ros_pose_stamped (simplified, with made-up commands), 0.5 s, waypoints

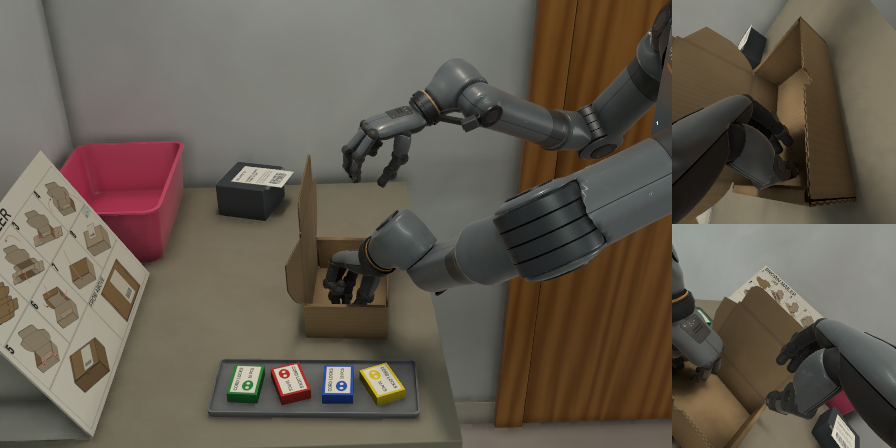R 584 -71 989, 33 18 -92, 81 45 38, 37, tips 17 20 124, 26 73 125, 6 74 124, -13 40 67. L 599 77 812, 27 15 -95, -58 81 -4, 19, tips 17 -29 124, 25 -65 125, 6 -64 125, -13 -40 67. Base. Camera 388 1107 1577, 19 -85 -50, -98 -20 -3
right_pose: {position: {x: 0.5845, y: -0.0705, z: 0.9886}, orientation: {x: 0.497, y: 0.846, z: 0.167, w: 0.100}}
right_gripper: {position: 0.0370}
right_thumb: {thumb_x: 0.0168, thumb_y: 0.0201, thumb_z: 0.1237}
right_index: {index_x: 0.0259, index_y: 0.0735, index_z: 0.1249}
right_middle: {middle_x: 0.0056, middle_y: 0.0736, middle_z: 0.1244}
right_ring: {ring_x: -0.0131, ring_y: 0.0403, ring_z: 0.0668}
left_pose: {position: {x: 0.5991, y: 0.0769, z: 0.8121}, orientation: {x: -0.306, y: 0.940, z: 0.029, w: 0.151}}
left_gripper: {position: 0.0193}
left_thumb: {thumb_x: 0.0169, thumb_y: -0.0287, thumb_z: 0.1240}
left_index: {index_x: 0.0251, index_y: -0.0646, index_z: 0.1249}
left_middle: {middle_x: 0.0056, middle_y: -0.0642, middle_z: 0.1245}
left_ring: {ring_x: -0.0131, ring_y: -0.0403, ring_z: 0.0669}
base: {forward: 0.0000, left: 0.0000, turn_left: 0.000}

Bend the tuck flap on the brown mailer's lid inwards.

right_pose: {position: {x: 0.5777, y: -0.0919, z: 0.9891}, orientation: {x: 0.511, y: 0.838, z: 0.166, w: 0.103}}
right_thumb: {thumb_x: 0.0169, thumb_y: 0.0199, thumb_z: 0.1237}
right_index: {index_x: 0.0258, index_y: 0.0735, index_z: 0.1249}
right_middle: {middle_x: 0.0056, middle_y: 0.0734, middle_z: 0.1243}
right_ring: {ring_x: -0.0131, ring_y: 0.0403, ring_z: 0.0667}
left_pose: {position: {x: 0.5972, y: 0.0554, z: 0.8125}, orientation: {x: -0.290, y: 0.945, z: 0.026, w: 0.151}}
left_gripper: {position: 0.0194}
left_thumb: {thumb_x: 0.0170, thumb_y: -0.0286, thumb_z: 0.1240}
left_index: {index_x: 0.0253, index_y: -0.0645, index_z: 0.1249}
left_middle: {middle_x: 0.0056, middle_y: -0.0644, middle_z: 0.1246}
left_ring: {ring_x: -0.0132, ring_y: -0.0403, ring_z: 0.0670}
base: {forward: 0.0042, left: 0.0000, turn_left: 0.010}
